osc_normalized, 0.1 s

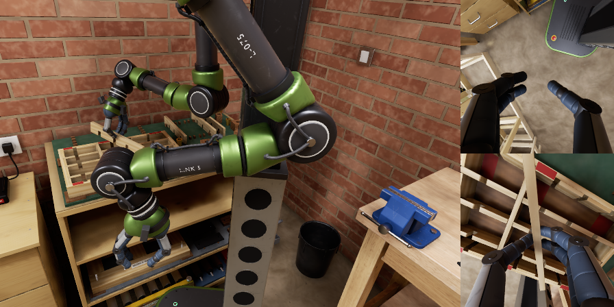R 397 -312 997, 11 -8 -99, -40 -91 3, 5, tips 0 -12 144, 12 10 146, -12 10 146. L 134 228 970, 20 3 -98, -97 -15 -21, 32, tips 0 25 145, 12 -24 146, -12 -24 146. Base. Camera -56 673 1513, 1 -87 -49, -100 -6 7

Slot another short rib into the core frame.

[-0.017, -0.009, 0.002, -0.082, -0.050, 0.172, 1.00, 0.000, 0.000, 0.000, 0.000, 0.000, 0.000, 0.000, 0.000, 0.000, 0.000, 0.000, 0.000, 0.000, 0.000, 0.000, 0.49, 0.000, 0.000, 0.000, 0.000, 0.000, 0.000, 0.000, 0.000, 0.000, 0.000, 0.000, 0.000]
